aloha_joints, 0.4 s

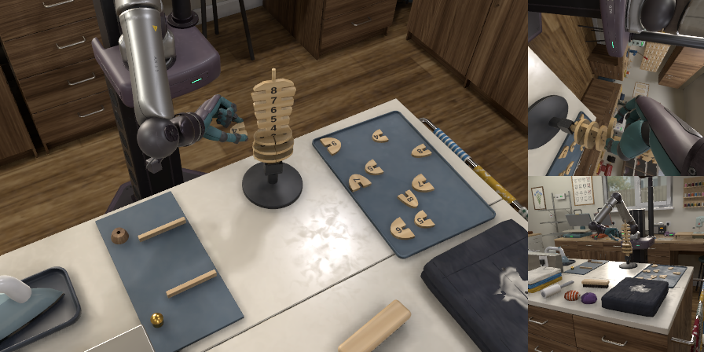R joints 18 36 0 90 -134 -104 -29, 474 46 1088, 28 80 -53, -94 35 2, 22, tips 14 24 124, 15 77 125, 6 45 63, -10 43 56, -22 42 51. Torso joints 714. Base. Camera 1256 -367 1950, -56 34 -75, 51 86 1
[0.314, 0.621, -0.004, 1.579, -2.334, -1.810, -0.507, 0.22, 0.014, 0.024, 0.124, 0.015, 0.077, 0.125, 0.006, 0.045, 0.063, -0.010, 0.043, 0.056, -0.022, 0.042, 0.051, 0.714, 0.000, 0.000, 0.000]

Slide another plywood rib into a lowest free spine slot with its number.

[0.302, 0.625, -0.002, 1.565, -2.330, -1.803, -0.489, 0.08, 0.015, 0.030, 0.123, 0.016, 0.072, 0.124, 0.006, 0.044, 0.065, -0.010, 0.043, 0.058, -0.021, 0.041, 0.053, 0.714, 0.000, 0.000, 0.000]
